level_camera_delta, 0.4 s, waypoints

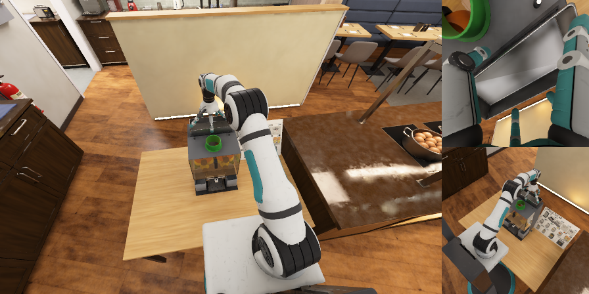R -60 666 718, 0 100 0, -15 0 99, 134, tips 0 -76 146, 111 -36 131, 44 61 147, -44 61 147, -113 -36 129. Base. Head -9 52. Camera 1112, 0 78 62, 100 0 0

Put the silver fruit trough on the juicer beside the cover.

R504443489500500500501t500500500i501500498m500500500r500500500l500500500 B500500500
